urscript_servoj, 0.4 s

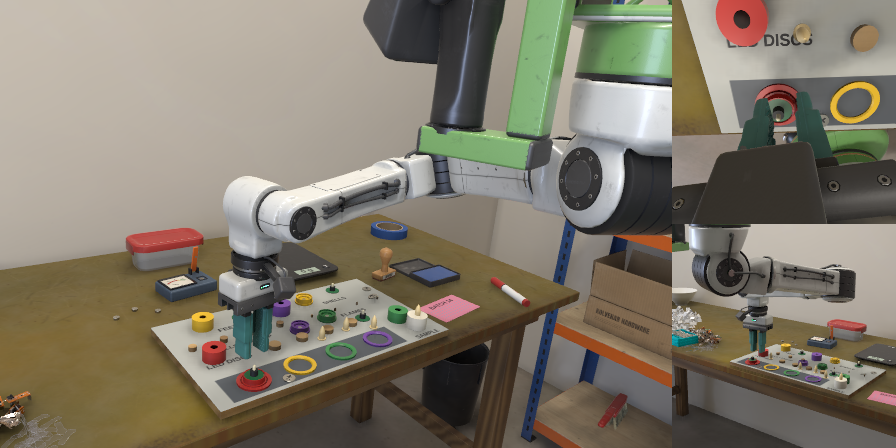R joints 41 82 -103 122 76 -84 90, 770 101 807, 0 0 -100, -11 -99 0, 23. Torso joints 338. Camera 247 626 1234, 56 -77 -29, -79 -60 7
servoj([0.7101, 1.4252, -1.7980, 2.1343, 1.3233, -1.4602, 1.5652])
rq_move(192)
set_torso([0.338])

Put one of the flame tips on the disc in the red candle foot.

servoj([0.7174, 1.4235, -1.7885, 1.9742, 1.3490, -1.4330, 1.4544])
set_torso([0.339])
